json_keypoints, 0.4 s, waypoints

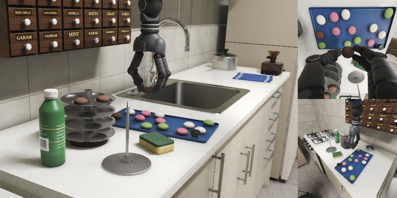R 591 -499 1058, -1 0 -100, -92 39 1, 30, tips 0 -27 176, 15 25 178, -15 26 178. Camera 501 608 1307, 7 -96 -25, -100 -9 4
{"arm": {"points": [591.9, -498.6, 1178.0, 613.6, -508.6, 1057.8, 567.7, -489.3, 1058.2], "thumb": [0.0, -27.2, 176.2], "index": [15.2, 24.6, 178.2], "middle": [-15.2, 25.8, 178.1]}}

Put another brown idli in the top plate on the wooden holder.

{"arm": {"points": [697.2, -439.0, 1206.5, 713.6, -444.9, 1086.4, 680.5, -433.2, 1086.5], "thumb": [0.0, -19.7, 174.2], "index": [15.2, 19.2, 176.6], "middle": [-15.2, 19.8, 176.7]}}
